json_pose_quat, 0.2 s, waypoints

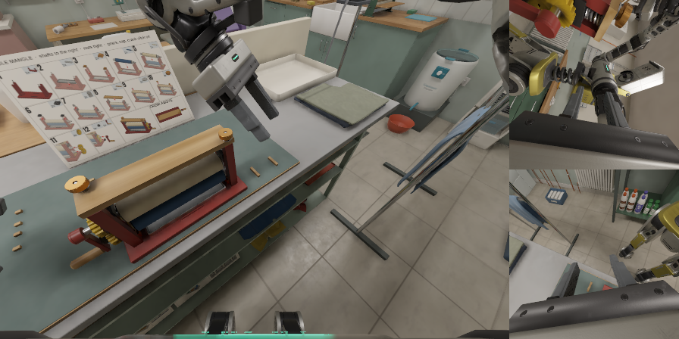R 388 -21 1119, -19 -62 -76, -95 30 0, 56. L 170 334 1080, -19 -97 12, 21 8 98, 38. Base. Head 0 50. Camera 117 0 1312, 64 0 -77, 0 -100 0
{"right": {"position": [0.388, -0.021, 1.119], "rotation": [0.276, 0.554, -0.758, 0.204], "gripper": 0.056}, "left": {"position": [0.170, 0.334, 1.080], "rotation": [0.735, 0.663, -0.001, -0.141], "gripper": 0.038}, "base": [0.000, 0.000, 0.000], "head": [-0.001, 0.873]}

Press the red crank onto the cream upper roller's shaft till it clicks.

{"done": true}
